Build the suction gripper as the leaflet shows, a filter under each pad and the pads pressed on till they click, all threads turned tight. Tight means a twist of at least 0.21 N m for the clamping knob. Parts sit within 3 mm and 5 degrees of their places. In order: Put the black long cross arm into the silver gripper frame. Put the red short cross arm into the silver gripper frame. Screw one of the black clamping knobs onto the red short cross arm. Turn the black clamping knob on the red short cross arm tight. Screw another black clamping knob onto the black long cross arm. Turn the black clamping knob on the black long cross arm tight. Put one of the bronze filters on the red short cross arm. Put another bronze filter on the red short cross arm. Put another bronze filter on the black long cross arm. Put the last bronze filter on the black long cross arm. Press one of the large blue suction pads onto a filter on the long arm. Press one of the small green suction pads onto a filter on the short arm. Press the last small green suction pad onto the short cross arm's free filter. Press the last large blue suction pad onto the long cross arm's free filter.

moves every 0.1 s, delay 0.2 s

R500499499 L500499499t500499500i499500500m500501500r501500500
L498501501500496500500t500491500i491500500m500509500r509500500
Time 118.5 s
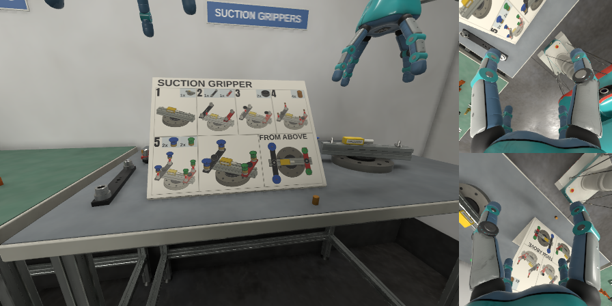C515 R571484335500600500400500492126t500427623i572500623m500572623r428500623e617444280 L472470306499600499600501508126t500573623i573500623m500427623r427500623e409428272 E495515

R500498499 L494505505500489500500t500488500i488500500m500512500r512500500
R500498499 L487512512500478500500t500489500i489500500m500511500r511500500
L481518518500468500500t500491500i489500500m500511500r511500500
L477522522500461500500t500494500i489500500m500511500r511500500
L476524524501458500500t500495500i489500500m500511500r511500500
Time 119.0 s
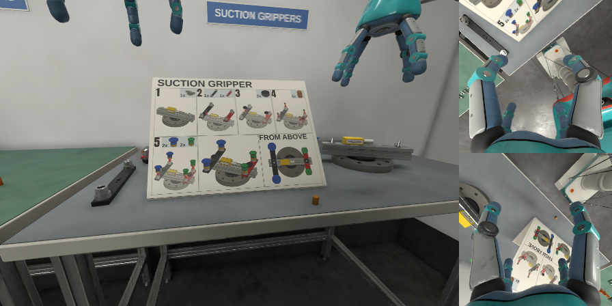C515 R571484335500600500400500492126t500427623i572500623m500572623r428500623e617444280 L467476311499600499593501537106t500560623i560500623m500440623r440500623e407430273 E495515

L475525524501456500500t500495500i489500500m500511500r511500500
L475524524501456500500t500494500i489500500m500511500r511500500e494506501
L475524524500456500500t500493500i490500500m500510500r510500500e496506502
L475524524500456500500t500492500i495500500m500505500r505500500e497509504
L475526524501456500500t500491500i496500500m500504500r504500500e497511505
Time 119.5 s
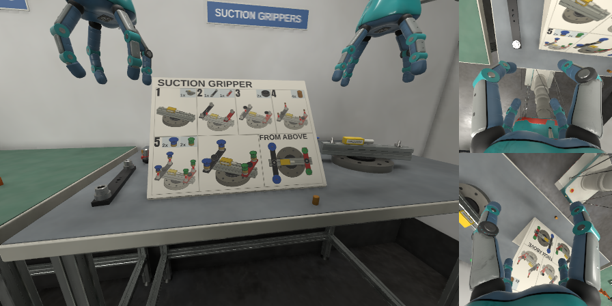C515 R571484335500600500400500492126t500427623i572500623m500572623r428500623e617444280 L454490325500600499537501593081t500551624i544500624m500456624r456500623e403435273 E495515

L475525525501456500500t500491500e499511506
L476524524500457500500t500493499i484500497m500516497r516500497e501512507
L476524524500457500500t500497500i499500500m500501500r501500500e503513508
L475527524501457500500
L476529523501458500500
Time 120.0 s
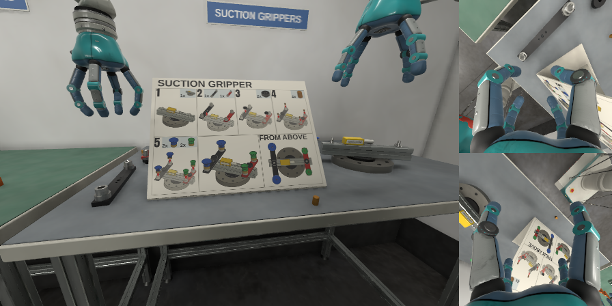C515 R571484335500600500400500492126t500427623i572500623m500572623r428500623e617444280 L441504338500600499458501591059t500539623i533500622m500467622r467500622e403441277 E495515

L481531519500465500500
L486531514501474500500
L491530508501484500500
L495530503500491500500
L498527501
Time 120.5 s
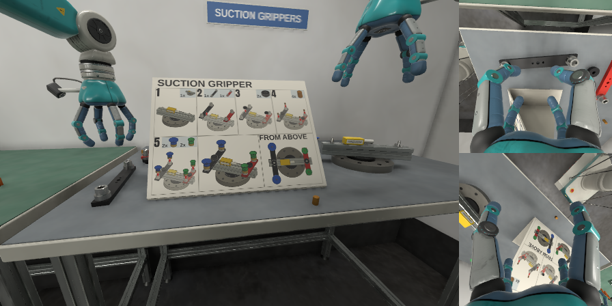C515 R571484335500600500400500492126t500427623i572500623m500572623r428500623e617444280 L431521348500600500415500553066t500540624i539500623m500461624r461500623e405451282 E495515

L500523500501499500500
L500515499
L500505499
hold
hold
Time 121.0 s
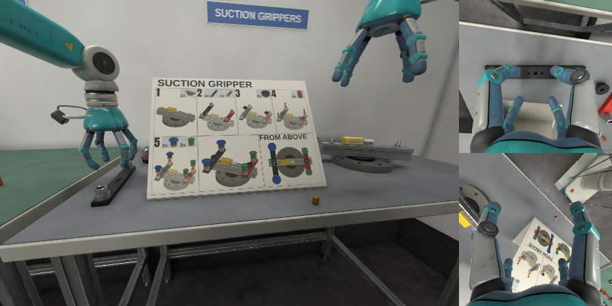C515 R571484335500600500400500492126t500427623i572500623m500572623r428500623e617444280 L431532348500600500413500550066t500540624i539500623m500461624r461500623e405457284 E495515

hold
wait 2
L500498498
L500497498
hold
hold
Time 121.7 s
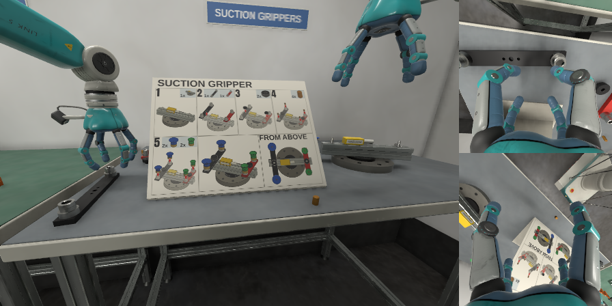C515 R571484335500600500400500492126t500427623i572500623m500572623r428500623e617444280 L431532348500600500414500550066t500540624i539500623m500461624r461500623e405456283 E495515

hold
L498496491
L495493481
L491490472
L490492469
L492501476
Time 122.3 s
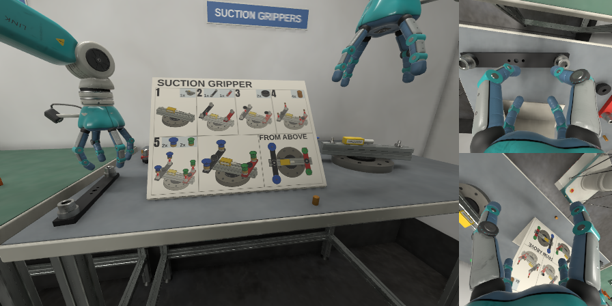C515 R571484335500600500400500492126t500427623i572500623m500572623r428500623e617444280 L429530343500600501413500550066t500540624i539500623m500461624r461500623e398452279 E495515

L496510487499500500500
L498509495
L500503498
hold
hold
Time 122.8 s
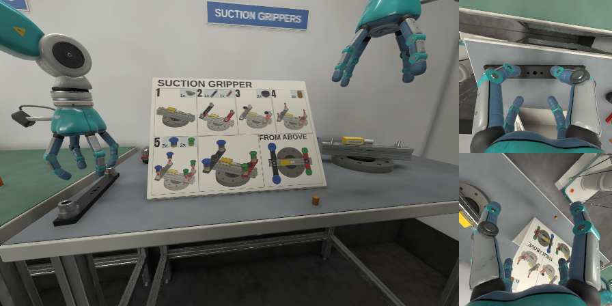C515 R571484335500600500400500492126t500427623i572500623m500572623r428500623e617444280 L426532335500600500413500550066t500540624i539500623m500461624r461500623e394451276 E495515

hold
L500508499
L500518499
L500523499e504510506
L500523500
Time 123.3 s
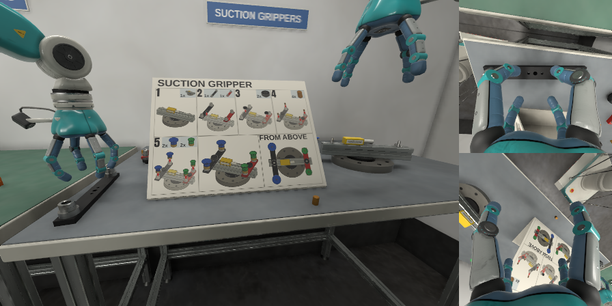C515 R571484335500600500400500492126t500427623i572500623m500572623r428500623e617444280 L426534335500600500414500550066t500540624i539500623m500461624r461500623e394451276 E495515

L500518499
L500512499
L500506499
hold
hold
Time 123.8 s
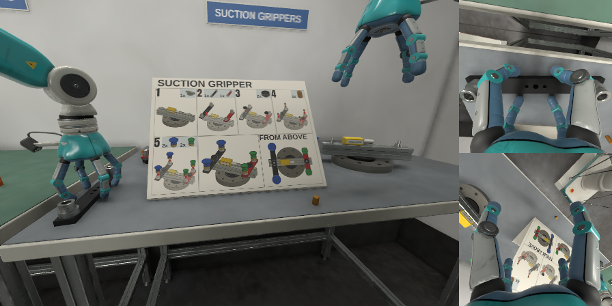C515 R571484335500600500400500492126t500427623i572500623m500572623r428500623e617444280 L427545335500600500413500550066t500540624i540500623m500461623r461500623e395457279 E495515

Lt500495500i496500500m500504500r505500500
Lt500488500i488500500m500512500r512500500
Lt500487500r513500500
Lt500488500i488500500m500513500r512500500
Lt500499499m500506499r506500499
Lm500506499r501500499
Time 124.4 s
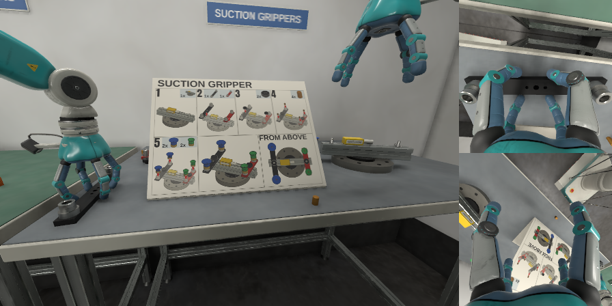C515 R571484335500600500400500492126t500427623i572500623m500572623r428500623e617444280 L426545335500600500413500550048t500530624i534500624m500468624r471500624e395457279 E495515

Li493500499m500501499
Lt500499499i498500499r502500499
Lt500490497i486500495m500513495r515500495
Lt500481493i474500489m500525489r526500488
Lt500476489i466500483m500532483r533500482
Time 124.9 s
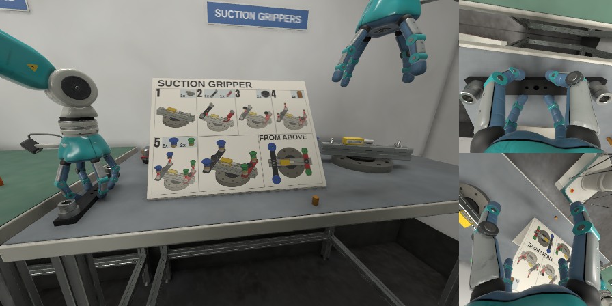C515 R571484335500600500400500492126t500427623i572500623m500572623r428500623e617444280 L426545335500600499413500550043t500529623i530500623m500473623r472500623e395457279 E495515

Li469500484m500530484
Lr531500483
Li470500485
hold
L500497499
L500488499
L501476499
L502461498
L504451496
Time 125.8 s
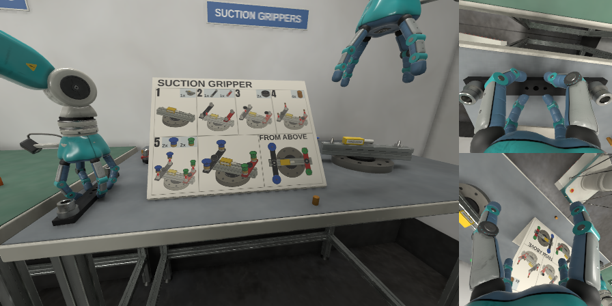C515 R571484335500600500400500492126t500427623i572500623m500572623r428500623e617444280 L426542334500600500413500550039t500527622i528500622m500475622r474500622e395454278 E495515

L509448491
L514449486
L517451482
L519452480
L520453480e504474486
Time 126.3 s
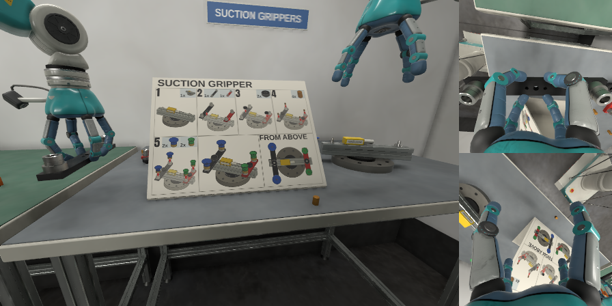C515 R571484335500600500400500492126t500427623i572500623m500572623r428500623e617444280 L431518330500600500413500550039t500527622i528500622m500475622r474500622e393441271 E495515

L520454480e506474486
L518458481
L515463484
L511473488
L507483492
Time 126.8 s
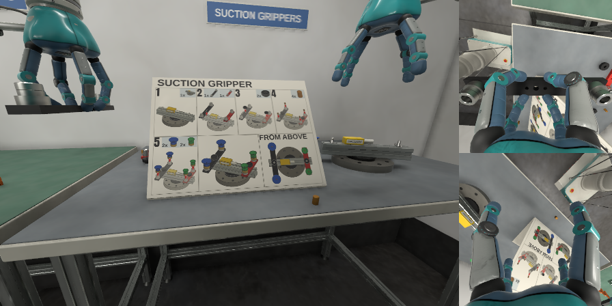C515 R571484335500600500400500492126t500427623i572500623m500572623r428500623e617444280 L441495320500600500413500550038t500527622i528500622m500475622r474500622e395428264 E495515

L503491496
hold
hold
hold
hold
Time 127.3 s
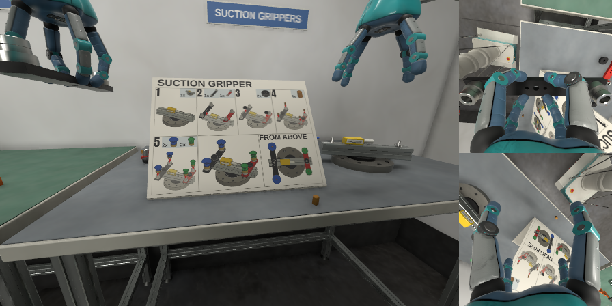C515 R571484335500600500400500492126t500427623i572500623m500572623r428500623e617444280 L443489318500600500413500550038t500527622i528500622m500475622r474500622e396427263 E495515

hold
R500494499e501499501 L500494499e497500501
R500487499e501495502 L500486499e495497502
R500479498e501489502 L500478499e494492503
R500474498e500484501 L500474498e495488503
R500471499e499482501 L500470498e496486502
R500473499e499482501 L500472499e497486502
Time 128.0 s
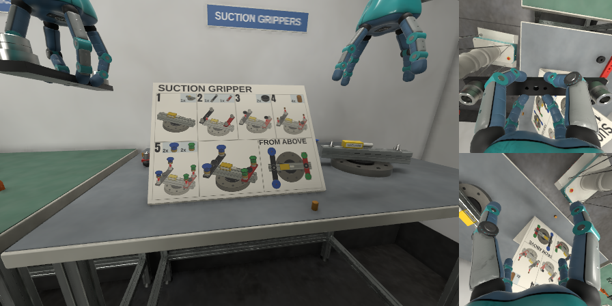C515 R571484335500600500400500492126t500427623i572500623m500572623r428500623e617445281 L443489318500600500413500550038t500527622i528500622m500475622r474500622e394430264 E495515

R500477499e500483501 L500476499e498485502
R500478499e500483501 L501478499i470501485m499529484r531501483e498485502
R500477499e500482501 L501477499i470501485m499529484r531501483e498485502
R501477499e500482501 L500476499i470501485m499529484r531501483e498486502
R500478499e500484501 L500477499i470501485m499529484r531501483e497488503
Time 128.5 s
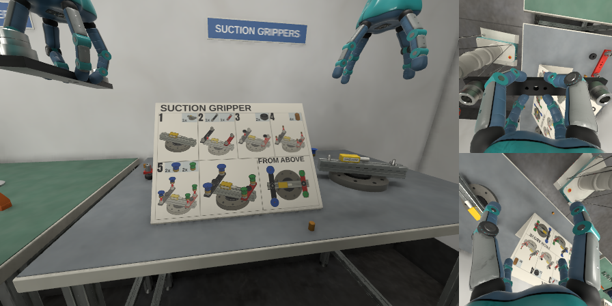C515 R571483335500600500400500492126t500427623i572500623m500572623r428500623e616449281 L443488318500600500413500550038t500527622i528500622m500475622r474500622e393434265 E495515

R500482499e501486501 L500481499i470501485m499529484r531501483e496490504
R500489499e501491501 L500489499i470501485m499529484r531501483e496495504
R500496499e501498501 Li470501485m498529484r531501483e497502503
Li470501485m498529484r531501483
Li470501485m498529484r531501483
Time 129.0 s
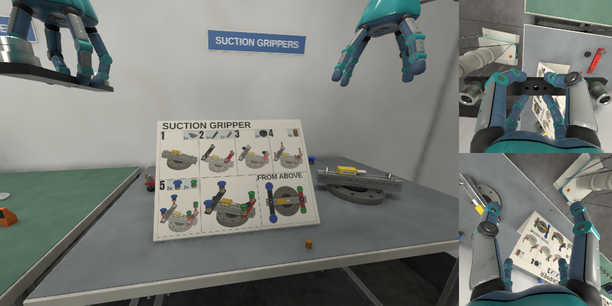C515 R571485335500600500400500492126t500427623i572500623m500572623r428500623e616452282 L443490318500600500414500550039t500527622i528500622m500475622r474500622e391440268 E495515

Li470501485m498529484r531501483
Li470501485m498529484r531501483
Li470501485m498529484r531501483 B500500498
Li470501485m498529484r531501483 B501500492
Li470501485m498529484r531501483 B502500483
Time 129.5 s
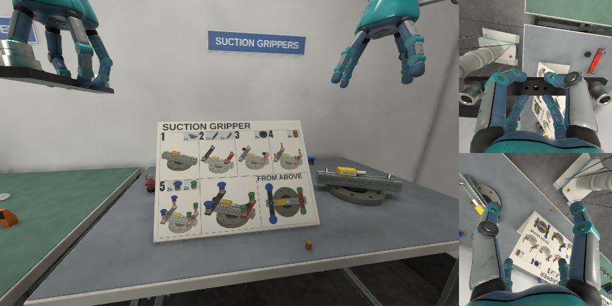C515 R571485335500600500400500492126t500427623i572500623m500572623r428500623e616452282 L443490318500600500414500550039t500527622i528500622m500475622r474500622e391441268 E495515

Li470501485m498529484r531501483 B502500473
L502497498i470501485m498529484r531501483 B503499466
R502498497 Li470501485m498529484r531501483 B504497458
Li470501485m498529484r531501483 B505496452
L501499501i470501485m498529484r531501483 B505494447
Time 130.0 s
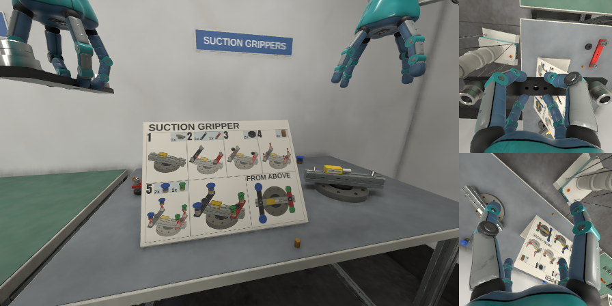C515 R571485335500600500400500492126t500427623i572500623m500572623r428500623e618452281 L443490318500600500414500550039t500527622i528500622m500475622r474500622e392441271 E495515

Li470501485m498530484r531501483 B506493442
Li470501485m498530484r531501483 B507490439
R501499500 Li470501485m498530484r531501483 B507488437
Li470501485m498529484r531501483 B508486432
L500498500i470501485m498529484r531501483 B510483429
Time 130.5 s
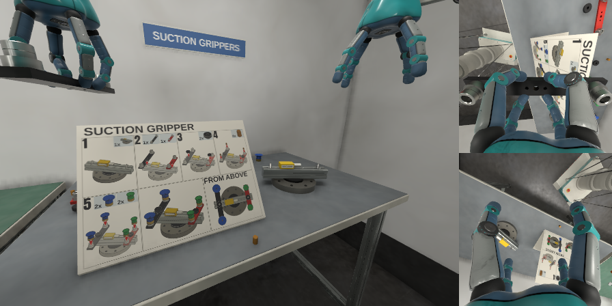C515 R571485335500600500400500492126t500427623i572500623m500572623r428500623e618452279 L444490318500600500413500550038t500527622i528500622m500475622r474500622e393441272 E495515

R501498499 L501498500i470501485m498530483r531501483 B511481428
Li470501485m498530483r531501483 B512478432
Li470501485m498530483r531501483 B512475437
Li470501485m498530483r531501483 B512472440
Li470501485m498530483r531501483 B511469442
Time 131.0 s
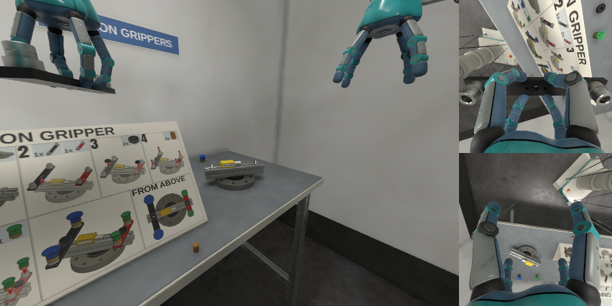C515 R571485335500600500400500492126t500427623i572500623m500572623r428500623e619452279 L444490319500600500414500550038t500527622i528500622m500475622r474500622e393441272 E495515

Li470501485m498530483r531501483 B510467445
Li470501485m498530483r531501483 B510464448
Li470501485m498530483r531501483 B509462453
Li470501485m497530483r531501483 B508459458
Li470501485m497530483r531501483 B507457465
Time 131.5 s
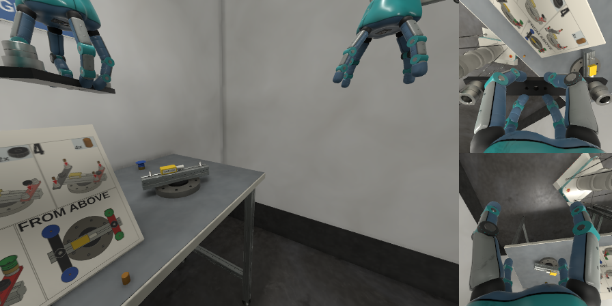C515 R571485335500600500400500492126t500427623i572500623m500572623r428500623e618452280 L444490318500600500413500550038t500527622i528500622m500475622r474500622e393441272 E495515

R500499500 Li470501485m497530483r531501483 B506455471
Li470501485m497530483r531501483 B505453477
Li470501485m497530483r531501483 B504451486
Li470501485m497530483r531501483 B502449494
R499498498 L500497497i470501485m497530483r531501483 B501448501
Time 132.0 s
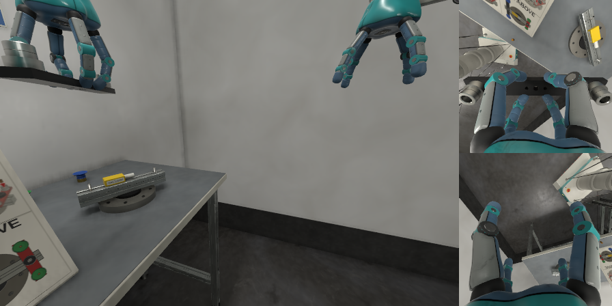C515 R571485335500600500400500492126t500427623i572500623m500572623r428500623e617452281 L444490319500600500414500550038t500527622i528500622m500475622r474500622e392441270 E495515

L499497496i470501485m497530483r531501483 B499447507
Li470501485m497530483r531501483 B500447514
Li470502485m497530483r531501483 B505447515
Li470502485m497530483r531501483 B516448527
R500501504 L500499503i470502485m497530483r531501483 B526448545
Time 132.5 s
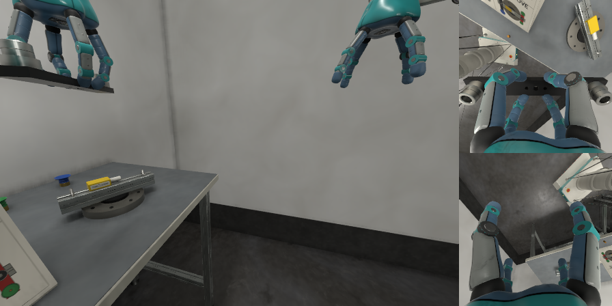C515 R571485335500600500400500492126t500427623i572500623m500572623r428500623e617452283 L444490318500600500414500550038t500527622i528500622m500475622r474500622e392441270 E495515

Li470502485m497530483r531501483 B535450561
R497499502 L497499500i470502485m497530483r531502483 B543453573
R499498499 Li470502485m497530483r531502483 B551456580
L500499501i470502485m497530483r531502483 B556460585
Li470502485m497530483r531502483 B561463589
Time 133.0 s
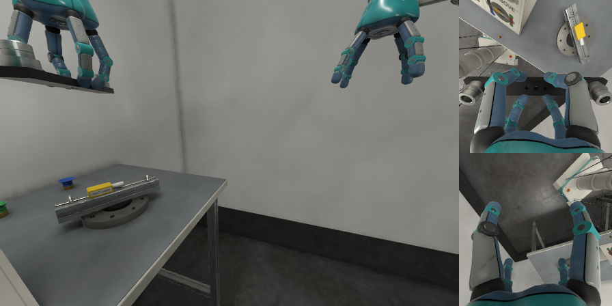C515 R571485335500600500400500492126t500427623i572500623m500572623r428500623e615452288 L443490318500600500413500550038t500527622i528500622m500475622r474500622e390441269 E495515

R498499500 Li470502485m497530483r531502483 B564467593
L498498500i470502485m497530483r531502483 B564471593
Li471502485m497530483r531502483 B564475590
Li471502485m497530483r531502483 B561478585
Li471502485m497530483r531502483 B557481580
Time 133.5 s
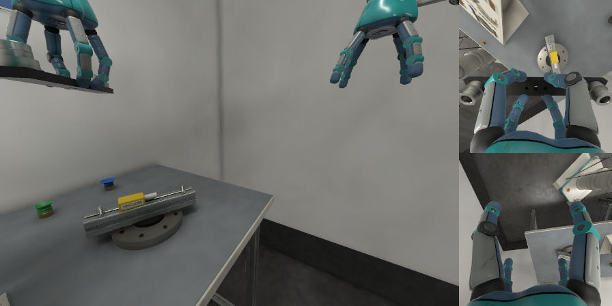C515 R570485335500600500400500492126t500427623i572500623m500572623r428500623e614452288 L443490318500600500413500550038t500527622i528500622m500475622r474500622e389441269 E495515

Li471502486m497530484r531502484 B552484574
Li471502486m497530484r531502484 B545487568
Li471502485m497530483r531502483 B536489559
Li471502486m497530484r531502483 B526490550
Li471502486m497529484r531502483 B516492540
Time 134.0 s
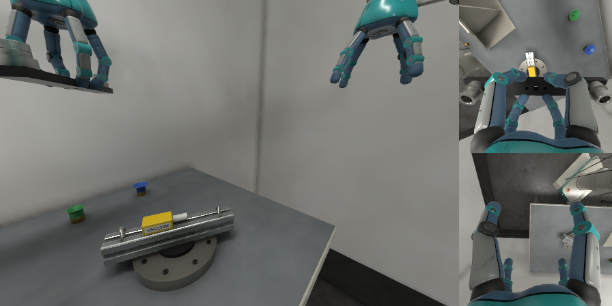C515 R570485335500600500400500492126t500427623i572500623m500572623r428500623e615452284 L443490318500600500413500550038t500527622i528500622m500475622r475500623e390440267 E495515

R501497495 L501497496i471502486m497529484r531502483
Li471502486m497529484r531502483
Li471502486m497529484r531502483
L502497500i471502486m497529484r531502483
Li471502486m497529484r531502483
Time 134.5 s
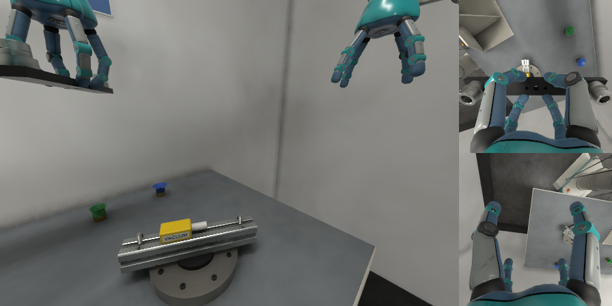C515 R571485335500600500400500492126t500427623i572500623m500572623r428500623e617452282 L443490318500600500413500550038t500527622i528500622m500475622r475500623e391441268 E495515

Li471502486m497529484r531502483
Li471502486m497529484r531502483
L500498498i471502486m497529484r531502483
L500498498i471502486m497529484r531502483
Li471502486m497529484r531502483
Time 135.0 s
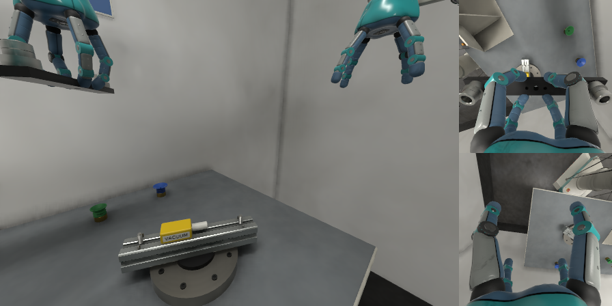C515 R571485335500600500400500492126t500427623i572500623m500572623r428500623e616452282 L443490318500600500414500550038t500527622i528500622m500475622r475500623e391441268 E495515

Li471502486m497529484r531502483 B500500500 E507505
Li471502486m497529484r531502483 E529523
Li471502486m497529484r531502483 E562548
Li471502486m497529484r531502483 E594573
L501498501i471502486m497529483r531502482 E613589
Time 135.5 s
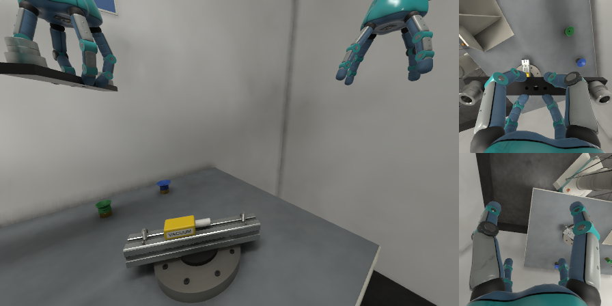C518 R577484331500600500400500498126t500427623i572500623m500572623r428500623e620451275 L449489322500600500417500555038t500527622i528500622m500475622r475500623e394439275 E499518

R500499499 L501498500i471502486m497529483r531502482 E614589
Li471502486m497529483r531502482 E595574
Li471502486m497529483r531502482 E562548
Li471502486m496529483r531502482
Li471502486m496529483r531502482
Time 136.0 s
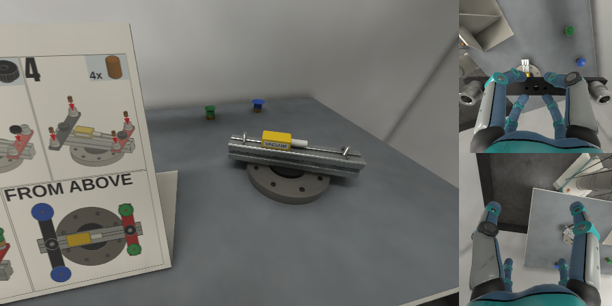C542 R621474279500600500414500550126t500427623i572500623m500572623r428500623e628441210 L507479338500600500458500591038t500527622i528500622m500475622r475500623e435429327 E530543

Li471502486m496529483r531502482
Li471502486m496529483r531502482
Li471502486m496529483r531502482
Li471502486m496529483r531502482
L499497499i471502486m496529483r531502482
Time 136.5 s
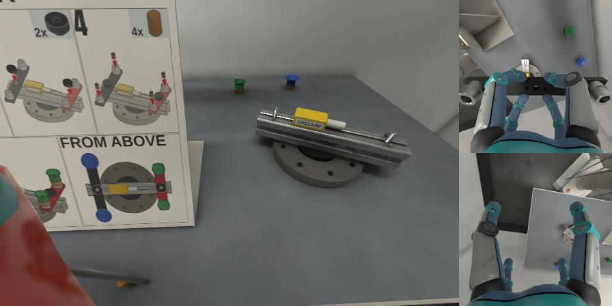C545 R624473271500600500417500556126t500427623i572500623m500572623r428500623e627440202 L515478338500600500464500593038t500527622i528500622m500475622r475500623e442428332 E534546

L500489497i471502487m496529484r531502483
L502482495i471502487m496529484r531502483
R500498498 L506500490i471502486m496529483r531502482
L510526486500499500500i471502486m496529483r531502482
L511541485i471502486m496529484r531502483
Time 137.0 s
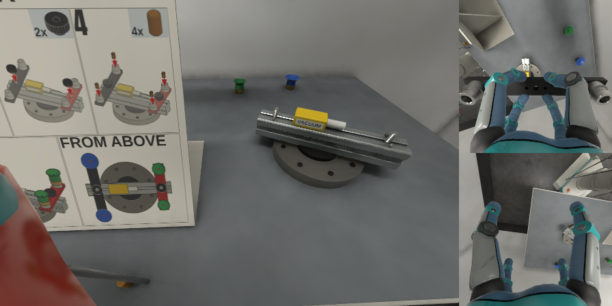C545 R624473271500600500417500556126t500427623i572500623m500572623r428500623e627440202 L515474337500600500464500593038t500527622i528500623m500475622r475500623e444427331 E534546

R499499501 L510543485500499500500i471502486m496529484r531502483
L510544483i471502486m496529483r531502482
L510544483i471502486m496529483r531502482
R499498498 L511543484500499499500i471502486m496529483r531502482
L511543485i471502486m496529484r531502483
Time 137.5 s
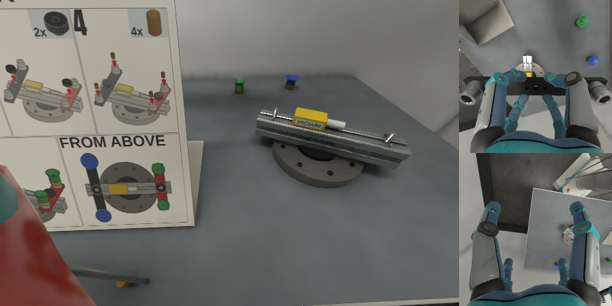C545 R624473272500600500417500556126t500427623i572500623m500572623r428500623e627440202 L521495330499600500463500593038t500527622i528500623m500475622r475500623e449434334 E534546

L511544484500499500500i471502486m496529484r531502483
L510544484i471502486m496529483r531502482
L509542486500499500500i471502486m496529483r531502482e519520500
L508538488i472502486m496529484r531502482e517518499
L505531492i472502486m496529484r531502482
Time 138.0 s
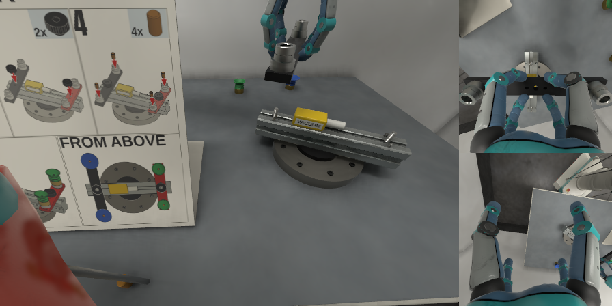C545 R624473272500600500417500556126t500427623i572500623m500572623r428500623e627440202 L527522321500600500461500592038t500527622i528500623m500475622r475500623e460448335 E534546

L502522496i472502486m496529484r531502482
L500511498i472502486m496529484r531502482
Li472502486m496529484r531502482
L500498499i472502486m496529484r531502482
Li472502486m496529484r531502482
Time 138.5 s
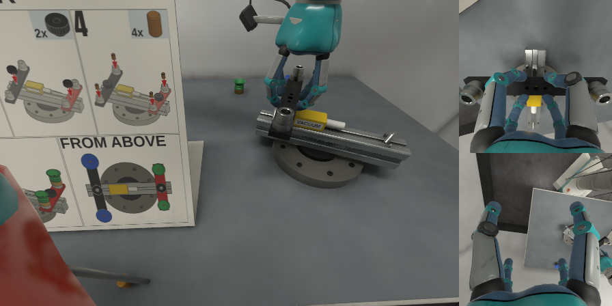C545 R624473272500600500417500556126t500427623i572500623m500572623r428500623e627440202 L529535318500600500460500592038t500527622i528500623m500475622r475500623e464454335 E534546

Li472502486m496529484r531502482
Li472502486m496529484r531502482
Li472502486m496529484r531502482
Li472502486m496529484r531502482
L499498499i472502486m496529484r531502482
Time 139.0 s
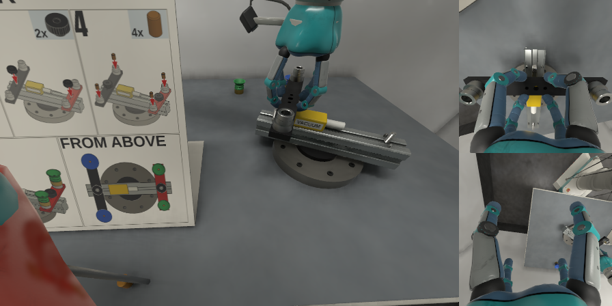C545 R624473271500600500417500556126t500427623i572500623m500572623r428500623e627440202 L529535318500600500461500592038t500527622i528500623m500475622r475500623e464454335 E534546

L494498501i472502486m496529484r531502482
L488499502500501500500i472502486m496529484r531502482
L487500503i472502486m496529484r531502482
L490501502i472502486m496529484r531502482
L495502501i472502486m496529484r531502482
